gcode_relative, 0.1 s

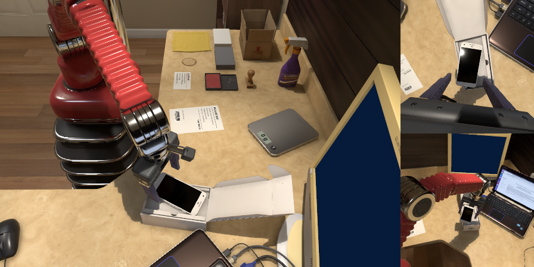R 539 365 874, -15 5 -99, 87 -47 -15, 97. Camera 964 449 1533, -68 2 -74, 1 100 1

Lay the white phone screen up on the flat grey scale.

G91 G1 X-0.9 Y-0.1 Z-7.0 A0.0 B0.6 C0.0 S93.8
